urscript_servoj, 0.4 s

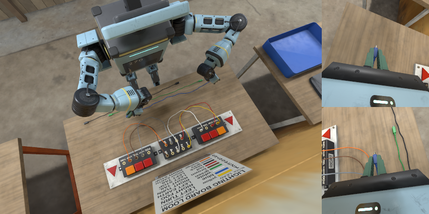R joints 129 19 -128 124 90 -94 11, 360 -221 948, 9 -64 -76, -99 -1 -11, 11. L joints 119 68 -120 133 57 -107 -21, 357 431 947, 8 63 -77, 99 1 11, 11. Torso joints 460. Base. Camera 689 -137 1885, -30 13 -95, 40 91 0
servoj([2.2572, 0.3280, -2.2379, 2.1725, 1.5686, -1.6398, 0.1943]) # right
rq_move(230) # right
servoj([2.0765, 1.1884, -2.0886, 2.3155, 1.0024, -1.8599, -0.3743]) # left
rq_move(230) # left
set_torso([0.460])
set_base([0.000, 0.000, 0.0000])

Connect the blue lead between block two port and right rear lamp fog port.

servoj([2.3916, 0.5338, -2.2194, 2.2571, 1.4588, -1.5793, 0.1382]) # right
rq_move(255) # right
servoj([2.1155, 0.9862, -1.9343, 2.3024, 1.1808, -1.8314, -0.1623]) # left
rq_move(255) # left
set_base([0.000, 0.000, 0.0001])
